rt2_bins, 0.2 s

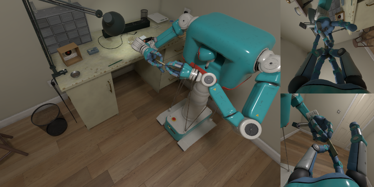R 418 -91 1019, -5 100 -5, 94 3 -35, 0, tips 0 2 118, 75 0 122, 0 7 124, -75 0 122. L 408 -54 1025, 48 -88 3, -36 -23 -90, 3, tips 0 8 122, 5 0 122, 0 -8 122, -4 0 123. Camera 881 372 1540, -37 -52 -77, -82 57 1

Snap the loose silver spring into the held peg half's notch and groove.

0 128 128 128 128 128 128 255 128 126 130 128 128 128 128 132 133 129 128 128 128 128 128 128 128 128 255 128 132 134 133 128 137 128 124 138 124 127 138
